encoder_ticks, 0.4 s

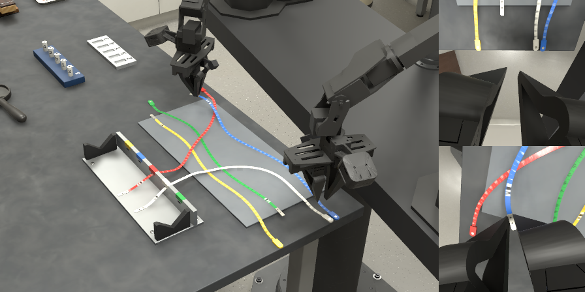R joints 50 33 87 0 60 96, 364 -106 45, 0 1 -100, 72 69 0, 6. L joints 19 -5 133 0 52 106, 319 380 98, 2 0 -100, -100 6 -2, 16. Camera 842 1137 859, -32 -74 -59, -92 39 1
2617,2425,3037,2052,2728,3141,6,2269,1990,3556,2046,2635,3256,16

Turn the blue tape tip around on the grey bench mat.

2614,2468,2950,2050,2773,2691,5,2269,1990,3556,2046,2635,3256,16
